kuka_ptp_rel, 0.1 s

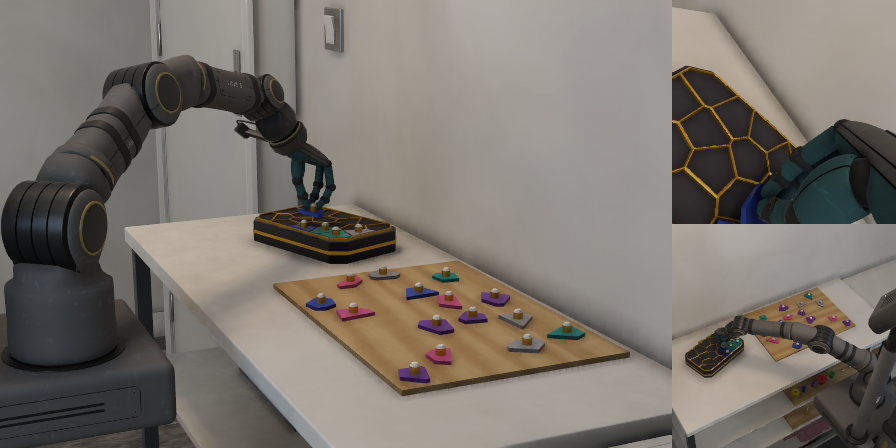R joints -51 55 -15 50 -10 46 39, 548 412 84, -1 0 -100, 98 20 -1, 2, tips 13 30 104, 18 41 104, 4 48 106. Torso joints 465. Base. Camera -122 -1334 513, 37 90 -24, 92 -38 -1

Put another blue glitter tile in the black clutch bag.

GRIP(0.0)
